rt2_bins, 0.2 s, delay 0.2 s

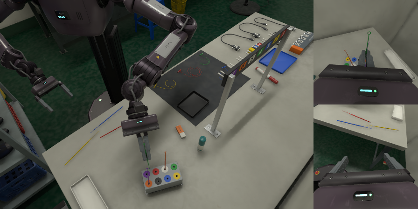R 398 -55 53, 38 70 -61, 92 -34 19, 110. L 666 423 191, 80 32 -50, 36 -93 0, 2. Camera 900 518 772, -60 -13 -79, -15 99 -5

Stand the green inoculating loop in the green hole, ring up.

0 128 128 128 128 128 128 0 116 147 130 128 128 128 254
